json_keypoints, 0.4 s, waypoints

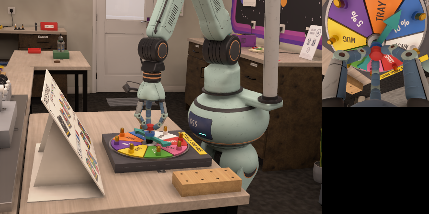R 376 124 103, 0 0 -100, -99 -10 0, 25, tips 0 -19 146, 19 10 146, -17 11 146. Base. Camera 1046 1192 500, -54 -80 -26, -84 54 5
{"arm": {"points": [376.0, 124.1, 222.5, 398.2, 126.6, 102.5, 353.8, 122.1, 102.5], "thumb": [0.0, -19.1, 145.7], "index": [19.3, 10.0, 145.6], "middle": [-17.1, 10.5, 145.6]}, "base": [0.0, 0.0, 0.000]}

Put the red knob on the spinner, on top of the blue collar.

{"arm": {"points": [375.8, 124.1, 214.5, 390.9, 122.2, 94.6, 361.2, 126.4, 94.5], "thumb": [0.0, -9.2, 141.0], "index": [3.4, 1.9, 137.9], "middle": [-2.3, 3.5, 138.5]}, "base": [-0.6, 0.4, 0.000]}
